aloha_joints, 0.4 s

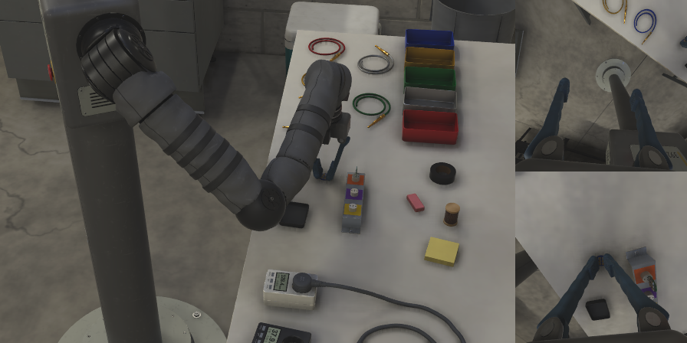R joints 37 34 -45 109 104 -139 -133, 472 -197 16, 1 0 -100, 83 -56 1, 10. L joints 121 56 -90 131 -101 121 -149, 339 213 346, 0 0 -100, -8 -100 0, 124. Camera -94 -1564 1250, 22 74 -64, 95 -30 -1
[2.115, 0.971, -1.578, 2.278, -1.764, 2.104, -2.604, 1.00, 0.645, 0.599, -0.778, 1.898, 1.820, -2.420, -2.318, 0.08]

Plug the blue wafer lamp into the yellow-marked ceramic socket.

[2.114, 0.970, -1.578, 2.277, -1.765, 2.104, -2.605, 1.00, 0.662, 0.601, -0.836, 1.909, 1.805, -2.380, -2.043, 0.08]
